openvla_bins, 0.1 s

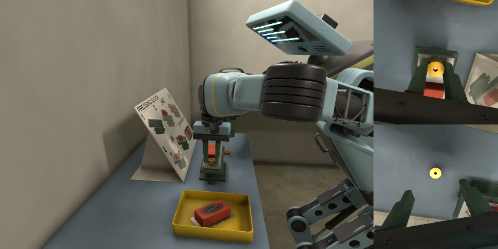R 171 28 972, 3 95 30, 24 28 -93, 72. L 81 112 757, 3 95 30, -97 -5 25, 25. Base. Camera 1229, -3 -95 -30

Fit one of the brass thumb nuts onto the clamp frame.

128 128 128 128 128 128 167 129 128 129 129 165 140 43 128 128 128
